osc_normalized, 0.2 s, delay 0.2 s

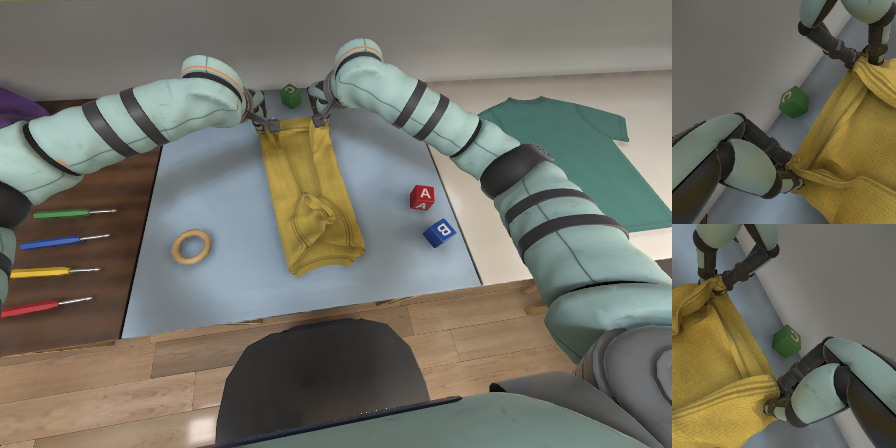R 664 -54 53, 13 0 -99, 90 43 12, 1, tips 12 28 105, 16 42 105, 3 42 106. L 652 79 54, 14 0 -99, -97 18 -13, 0, tips 12 -31 105, 17 -42 105, 3 -42 106. Base. Head -9 49. Camera 220 -12 438, 40 -10 -91, -14 -99 5

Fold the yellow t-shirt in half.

[-0.073, -0.011, 0.047, 0.000, -0.041, -0.001, 1.00, 0.000, 0.000, 0.000, 0.000, 0.000, 0.000, 0.000, 0.000, 0.000, -0.073, -0.011, 0.055, 0.001, -0.041, 0.000, 1.00, 0.000, 0.000, 0.000, 0.000, 0.000, 0.000, 0.000, 0.000, 0.000, 0.000, 0.000, 0.000, 0.000, 0.000]
